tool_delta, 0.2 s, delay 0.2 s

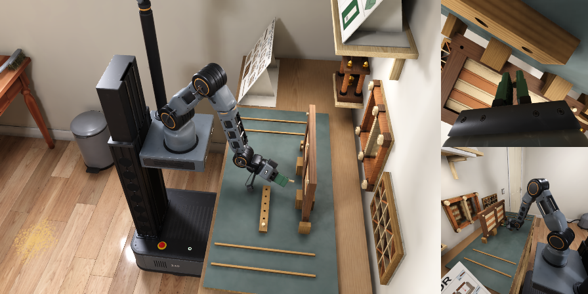R 209 1251 1017, 83 43 -34, 0 62 78, 11. Base. Camera 1322, -2 72 70, 100 3 0

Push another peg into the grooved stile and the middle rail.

R484517516505482521495 B500500500
